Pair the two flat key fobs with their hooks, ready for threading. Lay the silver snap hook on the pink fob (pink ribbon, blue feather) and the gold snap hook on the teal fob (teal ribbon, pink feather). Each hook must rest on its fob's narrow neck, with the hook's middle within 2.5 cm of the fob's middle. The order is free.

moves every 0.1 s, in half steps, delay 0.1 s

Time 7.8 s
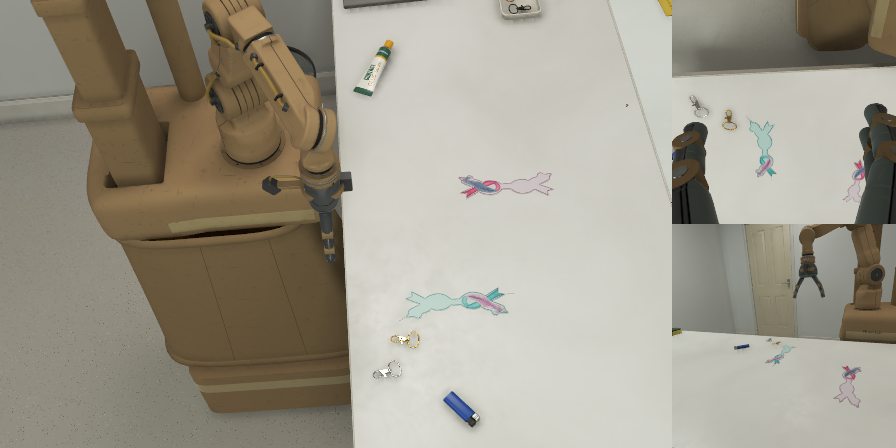C556 R471779437500600500495500600106t500437622i510562623m490562623e443709481

R502500500
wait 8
R504502498
R513514489500502500500t500506500i500494500m500494500
R526528475t500512500i500489500m500489500
R546550457498504498500i500489500m500489500
R563568442496508498500t500510499i500490499m500490499
R568578437498508498500t500507500i500490499m500490499
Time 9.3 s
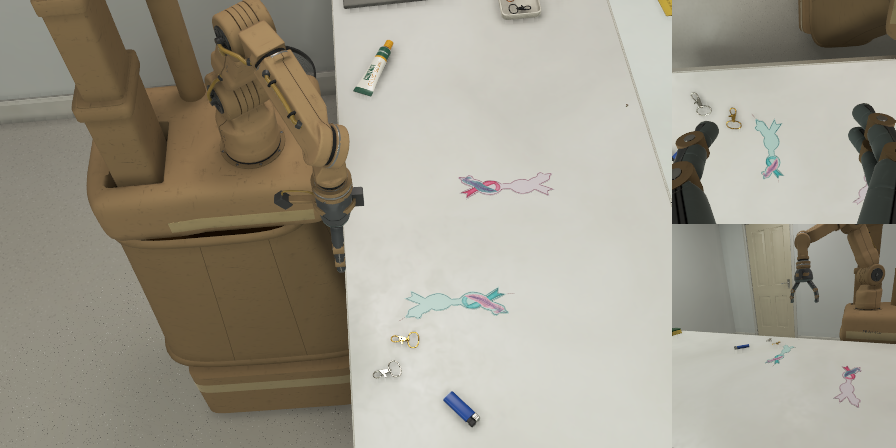C556 R476785432500600500497500600092t500447623i510553624m490553624e448712474

R568582437498508496500t500506500i500489496m500489496
R566584437496508496500t500505500i500488491m500488491
R565584442496508496500t500506497i500487487m500487487
R559586448496508496500t500507494i500490489m500490489
R550586453496508496500t500508491i500497494m500497494
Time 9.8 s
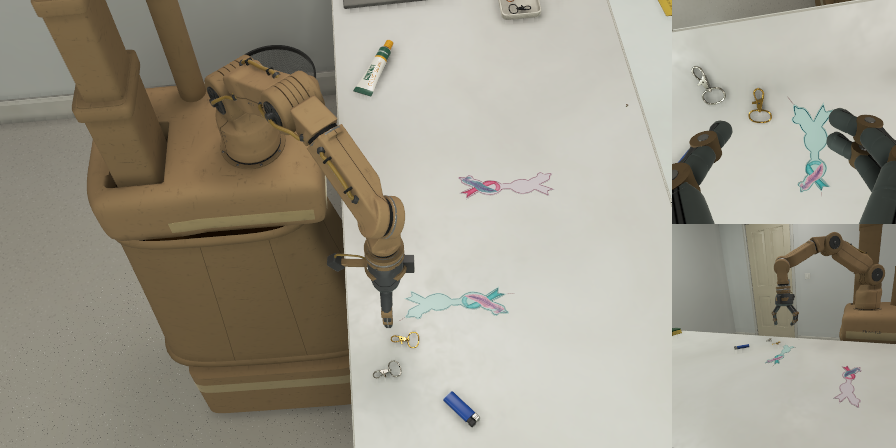C556 R495808416501600498505502600064t500456622i510534616m490534616e463735457

R535572467496506496500t500509489i500498498m500498498
R520552482t500510493i500501500m500501500
R509528491498502498500t500508500i500496498m500496498
Rt500496503i500499499m500499499
Rt500498499i500499500m500499500
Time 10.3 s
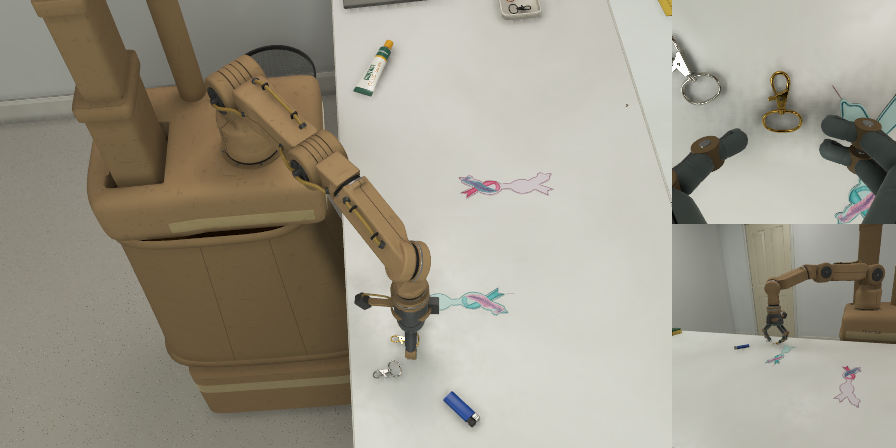C556 R502825409502600496509503599046t500470611i510530609m490530609e468758452

R502500500t500500495
Rt500503497i500498500m500498500
Rt500508498i500493498m500493498
R500502500t500502499i500501500m500501500
R500506500t500500499
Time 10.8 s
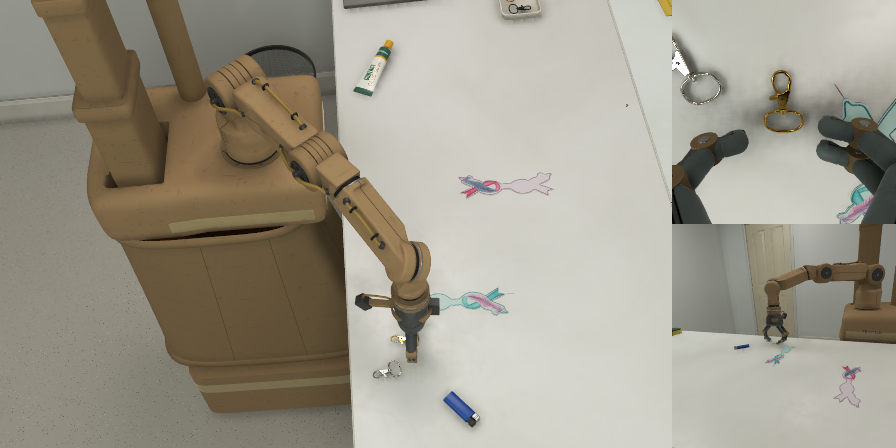C556 R503825408503600496510504599042t500470609i510527609m490527609e468758452

R500510500i500504501m500504501
R502510500
R502510500
R500512500
R500512500
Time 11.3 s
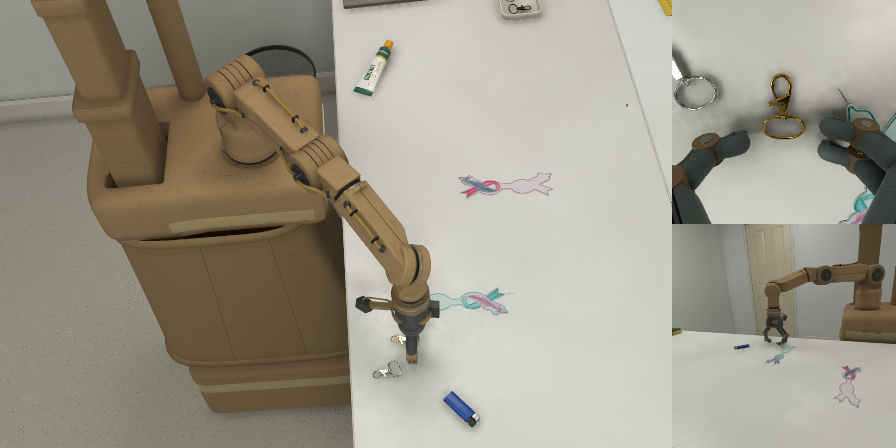C556 R503827408503600496510504599044t500471609i510529609m490529609e469761452

R500510500
R500512500
R500514498500502500500i500500501
R502498498500500500500
R502498498i500501503m500501502
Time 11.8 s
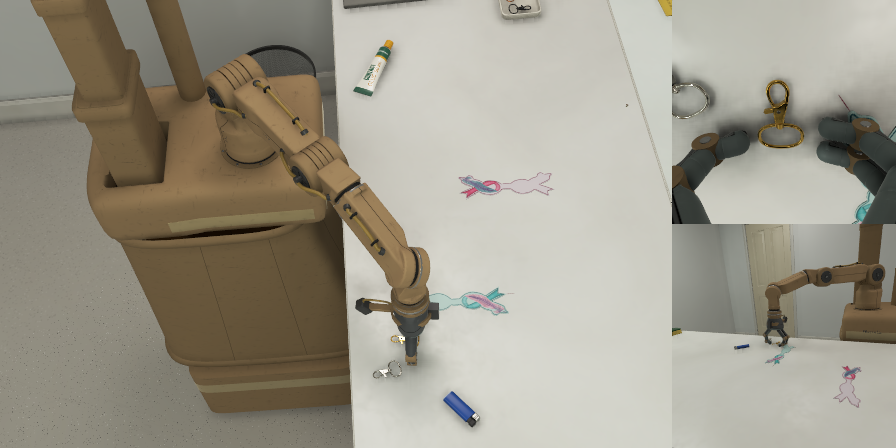C556 R503829409503600496510503599043t500470608i510528607m490528608e468762451

hold
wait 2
Ri500501501
Rt500505500i500496501m500495500
Rt500506500i500495500
Rm500495500
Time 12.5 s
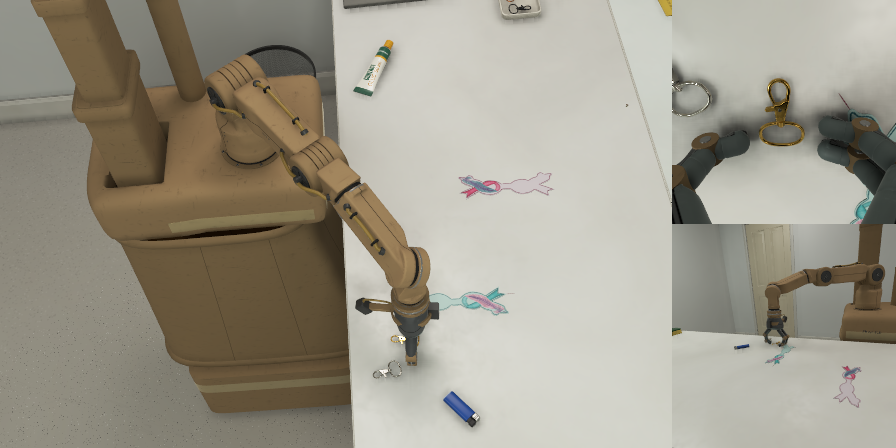C556 R503829409503600496510503599043t500471608i510528609m490528609e468762451

Ri500495500m500495500
Rt500502500i500495501m500495500
Rm500495500
Rt500502500i500495501m500495500
Rt500503500i500495500m500495500
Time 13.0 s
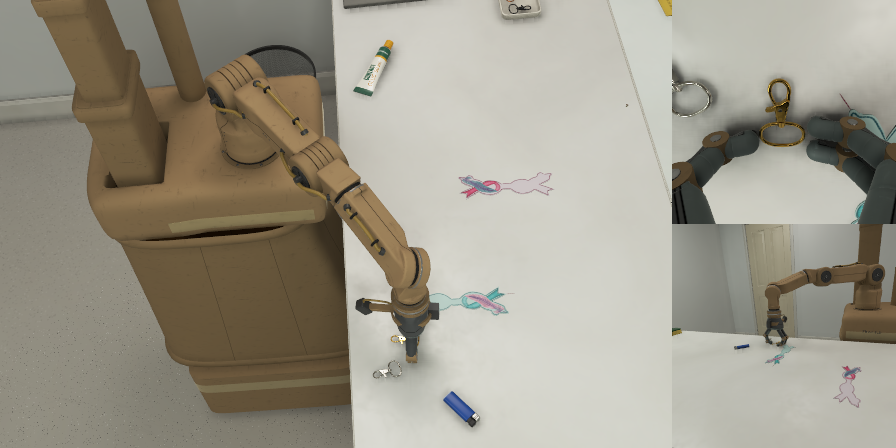C556 R503829408503600496510503599029t500477609i510521609m490520609e468762451

Rt500504500i500495500m500495500
Rt500504500i500495500m500495500
Rt500499499i500498500m500495500
R500502500t500500499i500499500m500499500
Rt500503498i500498499m500499499
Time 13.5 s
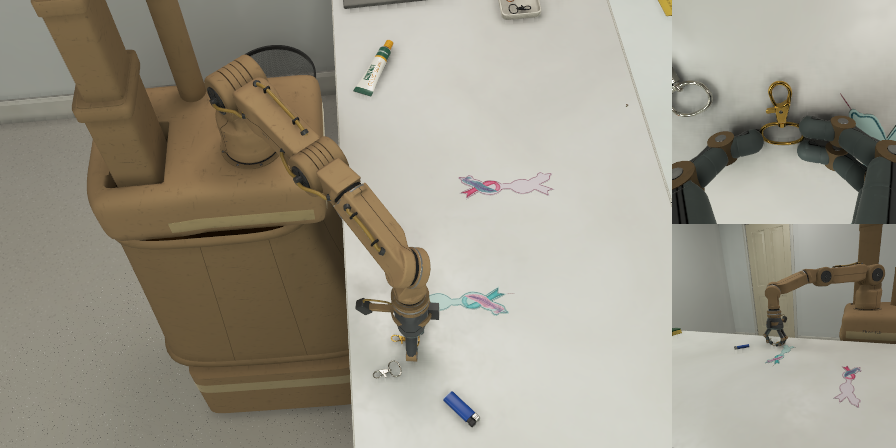C556 R503829408503600496510504599022t500479609i510516609m490515610e468762451

Rt500505498i500498499m500499498
R500504498
Rt500505498i500496499m500497498
hold
hold
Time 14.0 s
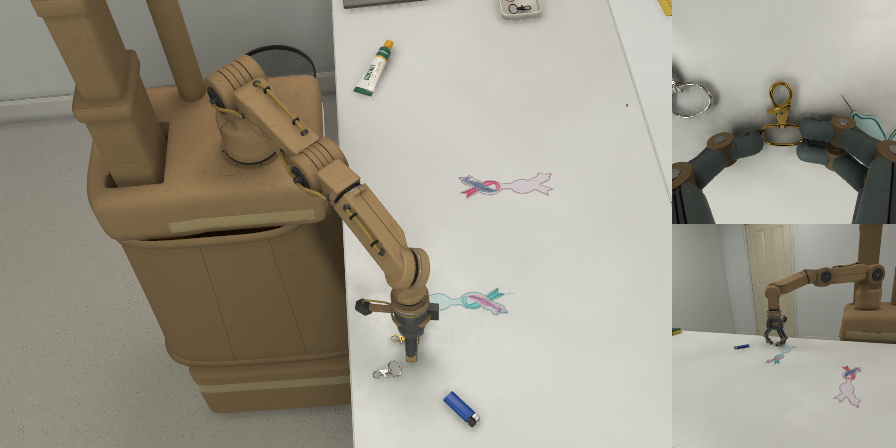C556 R502829408503600496510504599021t500480608i510516608m490514609e468762451

hold
hold
R502498500
R502488502
R509472507500494500500
R520458516500486500500t500506498i500495498m500496498
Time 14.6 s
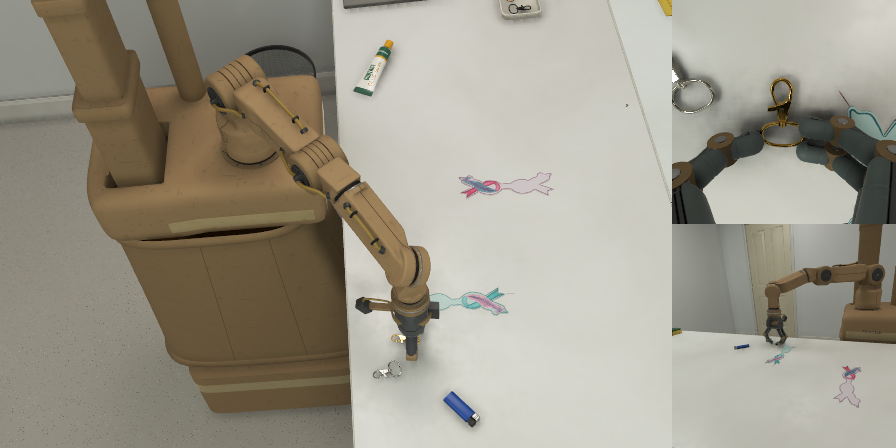C556 R503827409503600496509504600021t500480608i510516609m490514609e468761452

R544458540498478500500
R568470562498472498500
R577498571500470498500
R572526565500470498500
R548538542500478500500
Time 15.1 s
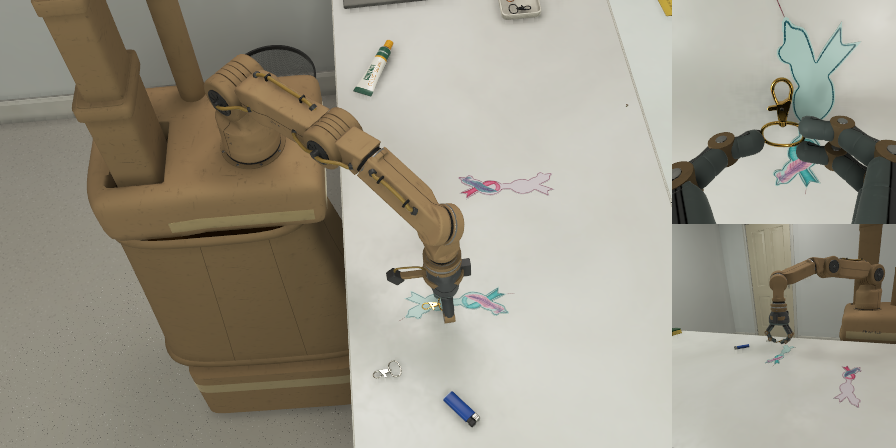C556 R518821423505600495486505599021t500480609i510516609m490514609e475754458

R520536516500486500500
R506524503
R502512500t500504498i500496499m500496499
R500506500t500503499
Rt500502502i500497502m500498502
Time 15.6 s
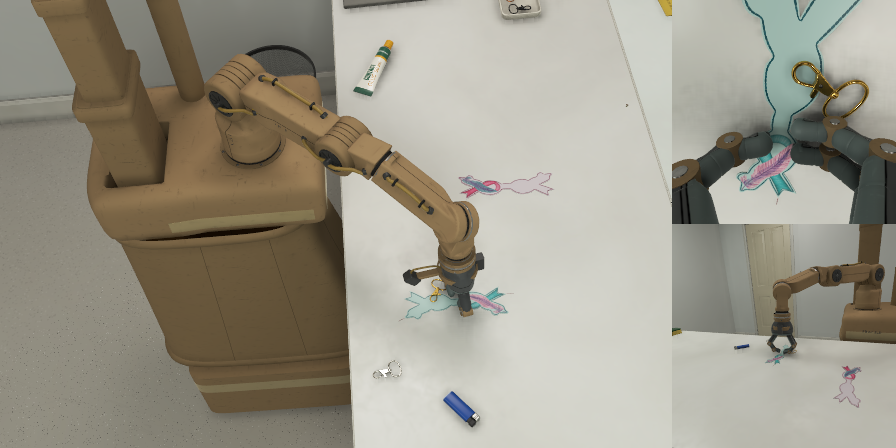C556 R523828427505600496477505597010t500486606i510511607m490510607e478762461

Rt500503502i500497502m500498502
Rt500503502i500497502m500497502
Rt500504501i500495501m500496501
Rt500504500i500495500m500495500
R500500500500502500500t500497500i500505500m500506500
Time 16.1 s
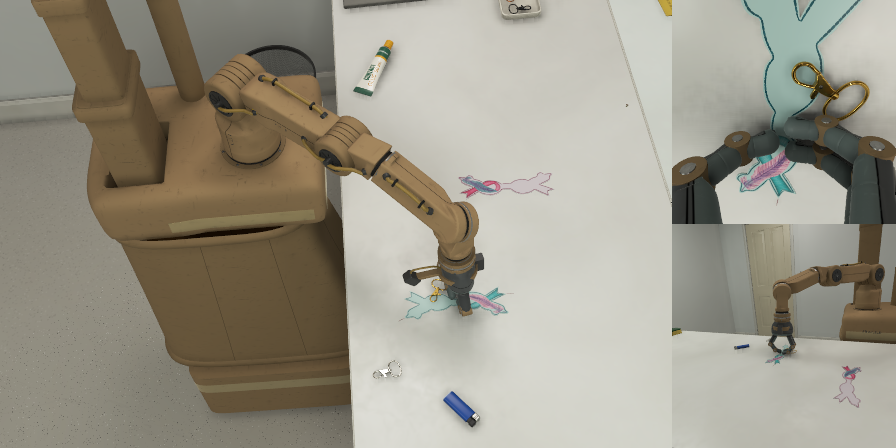C556 R522828427505600496477505597001t500490608i510506610m490506609e478762461

R500496500500514500500t500490501i500512500m500513500
R500492500502528500500t500485501i500518500m500518500
R498490502504550500500t500483500i500516500m500519500
R496486504504568500500i500514500
R493484507504572500500
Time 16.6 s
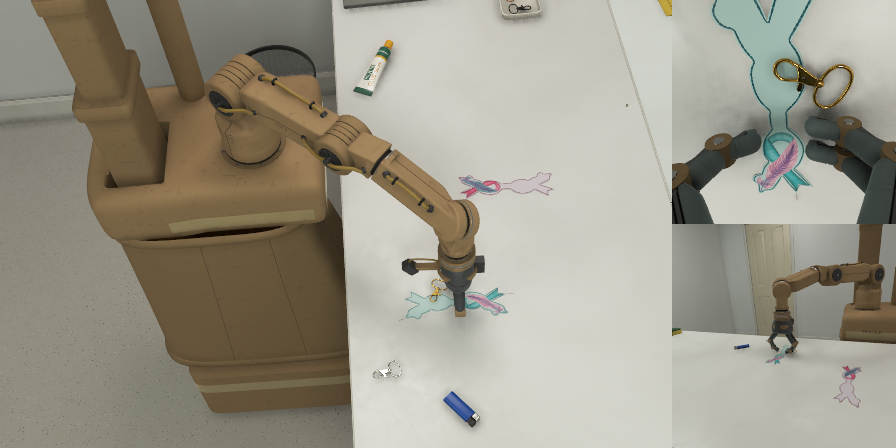C556 R522826427504600496506504600032t500476609i510522610m490523609e478761461

R491488509506574497500
R491490511506576497500
R489492511504574500500
R487494513504574502500
R487496513504574502500
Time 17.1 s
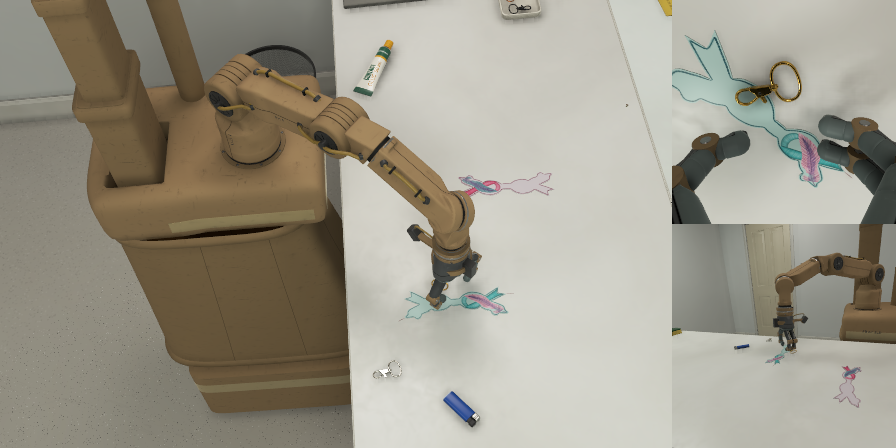C556 R519823430503600498570499572043t500471608i510528610m490529609e477752462

R489498513504574500500
R489500511502576500500
R487504511502576502500
R489508511504574502500
R493512509502574502500
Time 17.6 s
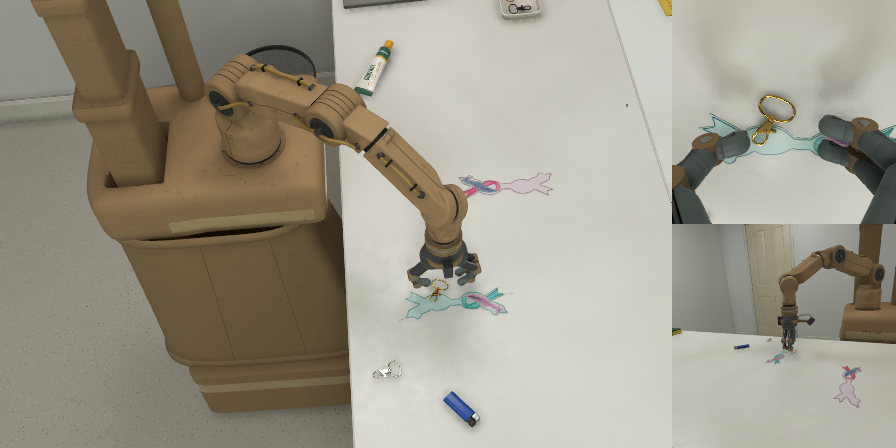C556 R516823433501600499600499508043t500471608i510528610m490529609e476746463

R495514507502570502500
R496512502502552500500
R500508500500532500500
R500504500500514500500
hold
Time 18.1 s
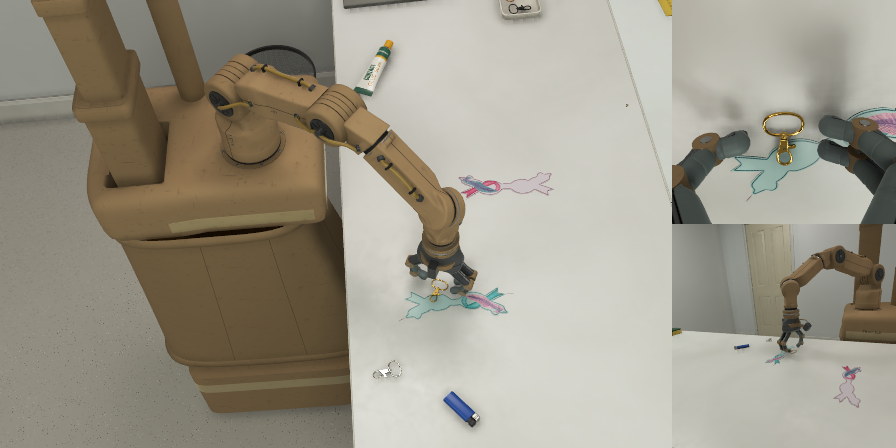C556 R515826434500600500592500460043t500471608i510528610m490529609e477746463

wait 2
R502502500
R502506502
R502510504
R502512502
R500512500
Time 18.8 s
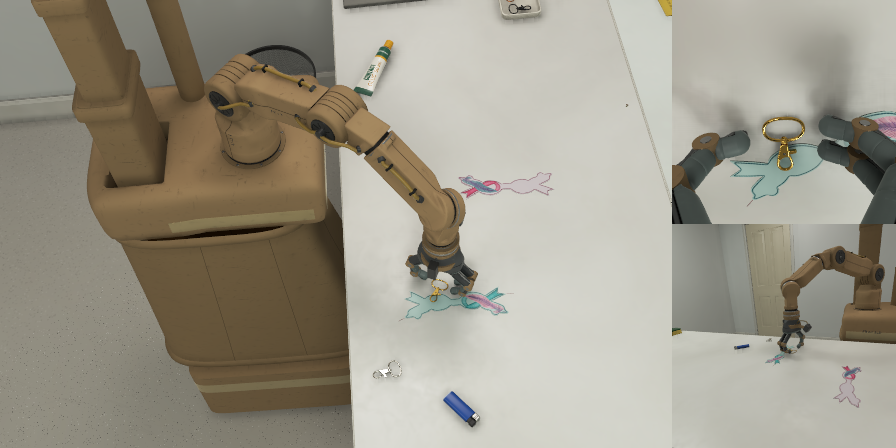C556 R515827435500600500592500460043t500471608i510528610m490529609e477747463

R500510500
R500510500
R500514500
R502500500
hold
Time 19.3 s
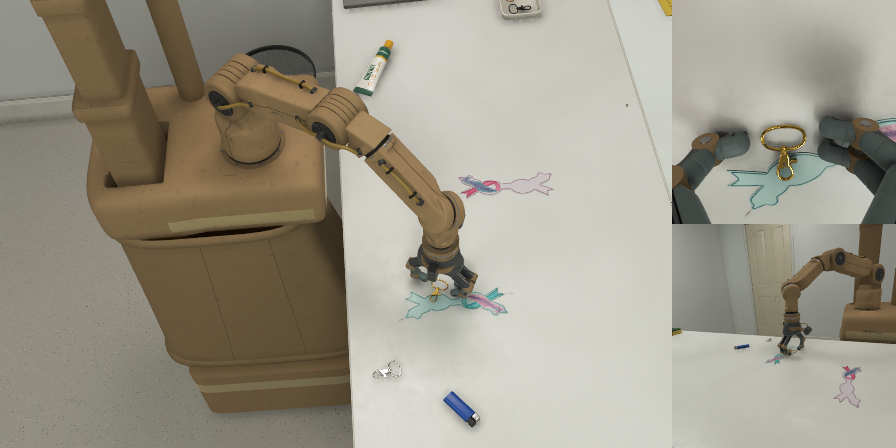C556 R515829435501600500592499460043t500471608i510528608m490529608e477748463

hold
R498502500
hold
hold
Rt500502500
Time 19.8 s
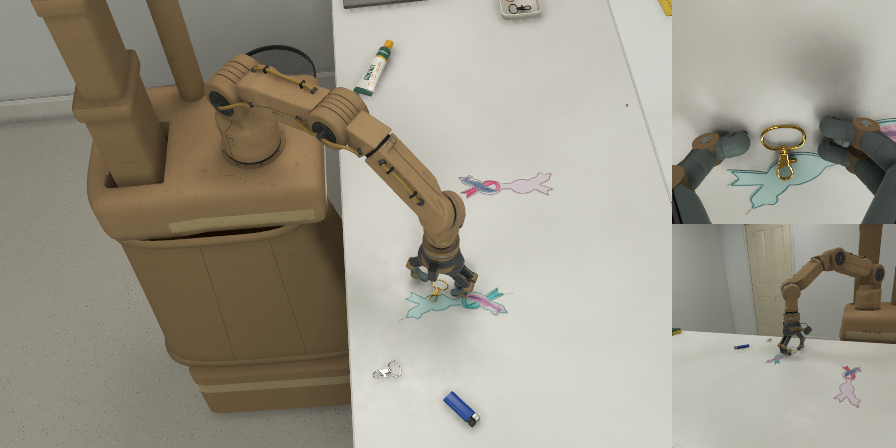C556 R515829435501600500592499460044t500471608i510529609m490529609e477748463

Rt500506500i500495500m500495500
hold
Ri500495500m500495500
Ri500495500m500495500
Ri500495500m500495500
Rt500501500i500495500m500495500
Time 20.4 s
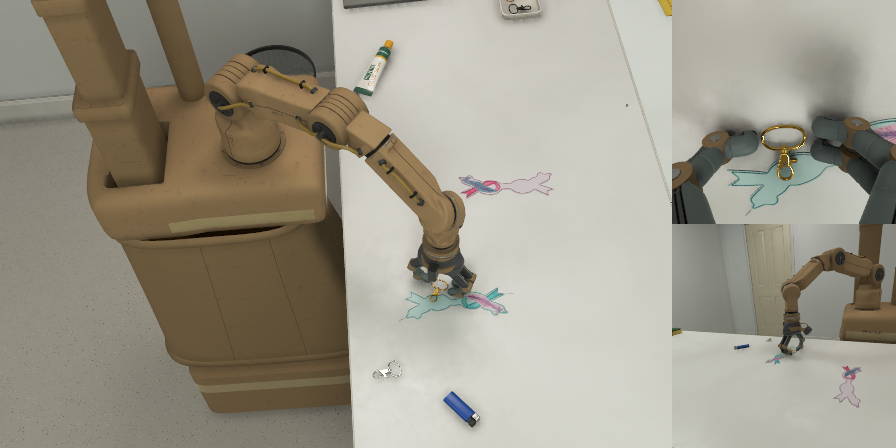C556 R515829435500600500592500460032t500477608i510523609m490523609e477748463

Rt500502500i500495500m500495500
Rt500503500i500495500m500495500
Rt500503500i500495500m500495500
Rt500504500i500495500m500495500
Rt500499500i500495500m500501500
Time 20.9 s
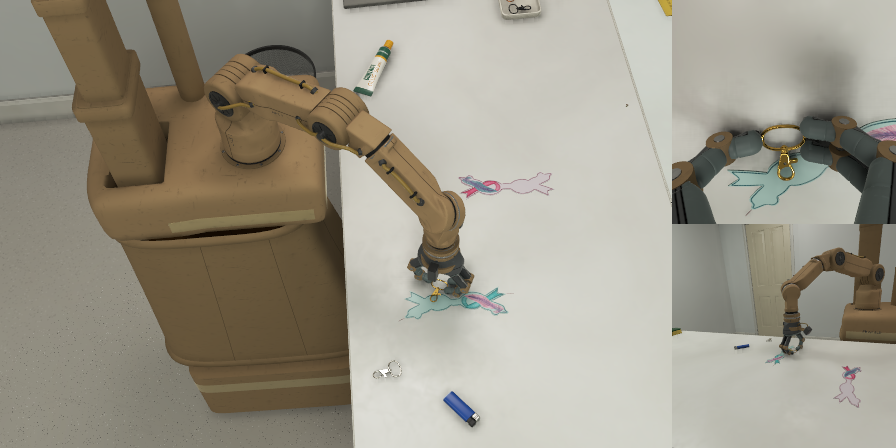C556 R515829435500600500592500460023t500479608i510516609m490517609e477748463

Rt500499500i500500501m500499500
Rt500502499i500499499m500498499
Rt500504499i500499499m500497499
hold
Rt500504499i500497499m500496499
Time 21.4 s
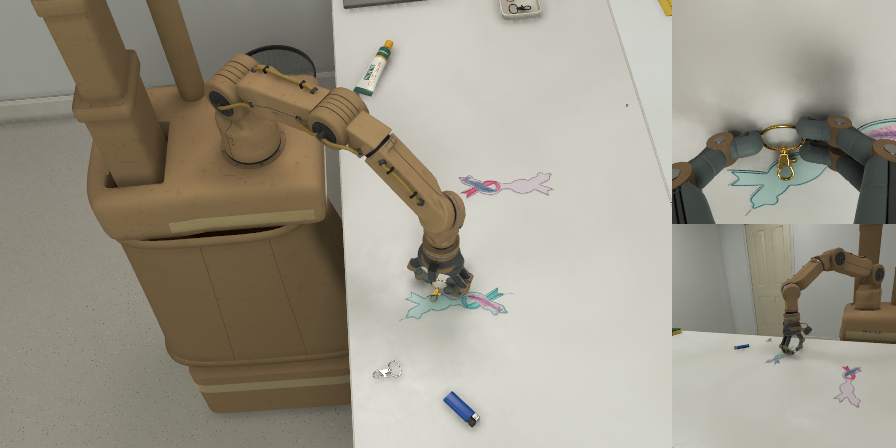C556 R515829435500600500592500460021t500479608i510514609m490516609e477748463

hold
hold
hold
R500496500
R502488498
R505474493500508498500
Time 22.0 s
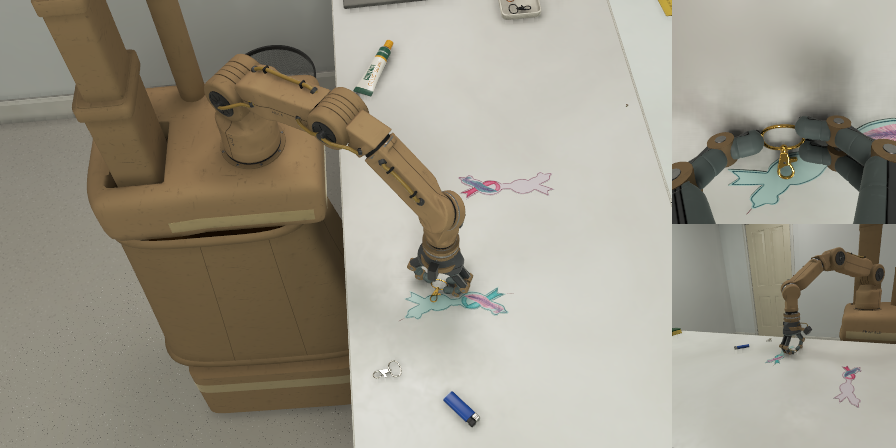C556 R515829435500600500592500460021t500480608i510514609m490516609e477747463

R511466489498520496500t500505498m500496499
R524480474495530494500t500506497i500496498m500495498
R538498458495536494500
R531514465497530494500
R514524483497520494500
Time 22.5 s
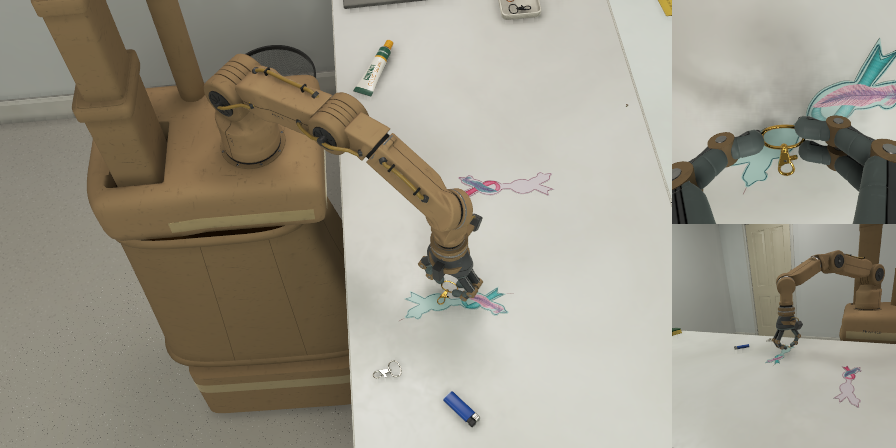C556 R520823429503600497581496442020t500480608i510514609m490516609e478753462

R505520493498512496500t500504498i500498499m500496499
R504512498
R502506498
hold
Rt500505497i500497498m500495497
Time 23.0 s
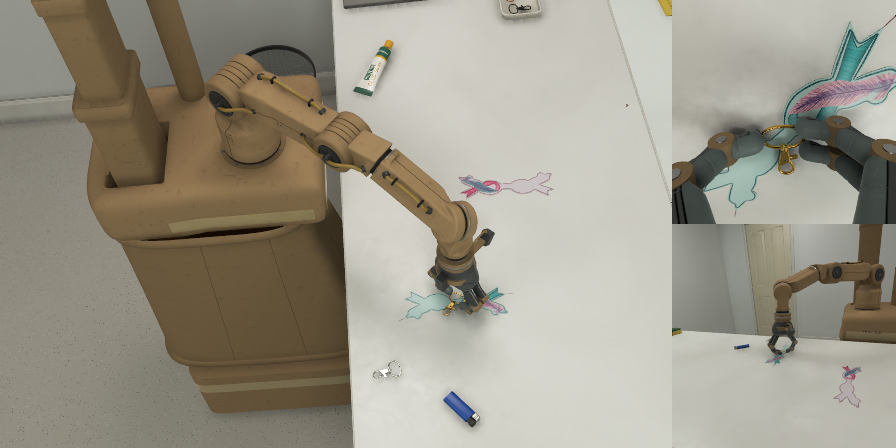C556 R522828427506600496575493434020t500480608i510514609m490516610e478759461

hold
hold
Rt500503499i500498499m500498499
Rt500500501i500500501m500500501
Rt500499500i500501500m500501500
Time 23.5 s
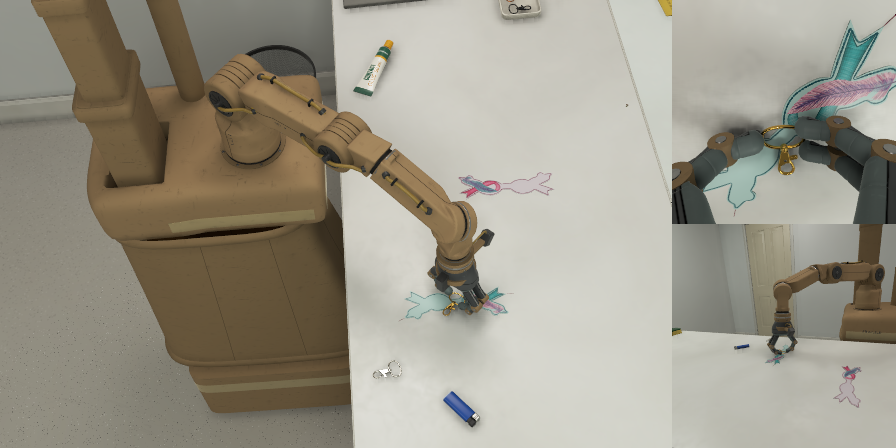C556 R522828427506600496575493434021t500480608i510514609m490516609e478759461

Rt500498500i500502500m500502500
R500502500t500497500i500503500m500503500
Rt500496500i500506500m500505500
Rt500492501i500512500m500510500
Rt500493500i500512500m500510500
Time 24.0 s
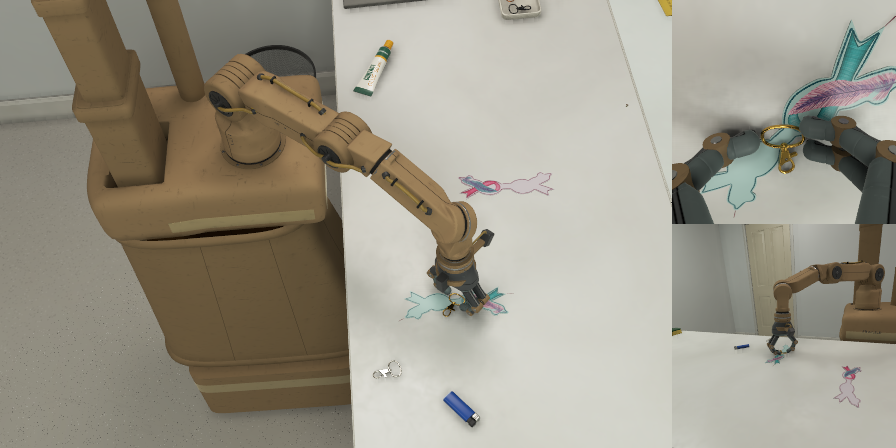C556 R522828427506600496575493434028t500476609i510518609m490520610e478759461

hold
Rt500498499m500504499
hold
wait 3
R500494500
R500488500
